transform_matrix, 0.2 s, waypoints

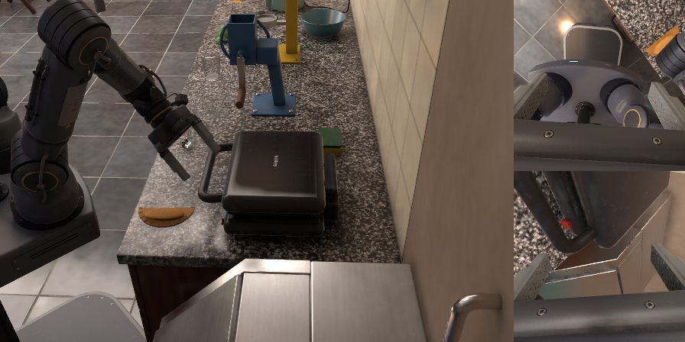R 349 -358 162, 17 -74 -65, 39 -56 74, 110. L 307 -35 463, 0 0 -100, 0 -100 0, 110. Camera -171 -1198 844, 51 63 -59, 76 -65 -3
right matrix: 0.906 0.385 0.173 0.349 0.378 -0.557 -0.740 -0.358 -0.189 0.736 -0.651 0.162; gripper: 0.110
left matrix: 1.000 0.001 -0.001 0.307 0.001 -1.000 0.002 -0.035 -0.001 -0.002 -1.000 0.463; gripper: 0.110

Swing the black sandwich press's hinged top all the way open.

right matrix: 0.827 0.414 0.381 0.364 0.555 -0.492 -0.670 -0.320 -0.090 0.765 -0.637 0.142
left matrix: 1.000 0.001 -0.001 0.307 0.001 -1.000 0.001 -0.035 -0.001 -0.001 -1.000 0.463
